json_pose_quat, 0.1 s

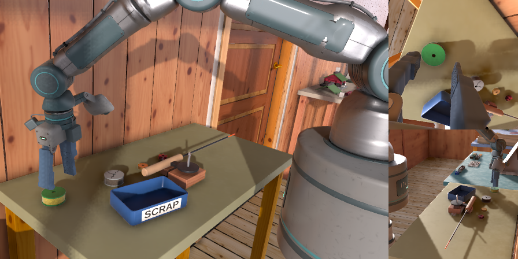R 655 292 65, 3 -15 -99, 25 -96 15, 66. Camera 1 755 466, 50 -80 -32, -82 -56 11
{"arm": {"position": [0.655, 0.292, 0.065], "rotation": [0.076, 0.989, 0.128, 0.003], "gripper": 0.066}}

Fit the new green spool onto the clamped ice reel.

{"arm": {"position": [0.657, 0.297, 0.055], "rotation": [0.073, 0.989, 0.128, 0.005]}}
